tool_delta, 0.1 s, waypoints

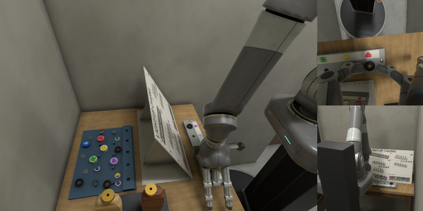R 215 602 336, 12 99 -4, 1 -4 -100, 32, tips 0 -29 158, 30 124 157, 0 27 161, -30 121 160. Base. Camera 1451, 3 64 77, 100 -4 0

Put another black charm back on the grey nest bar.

R493499465500500501499t500499500i500501499m500501500r500503497 B500500500
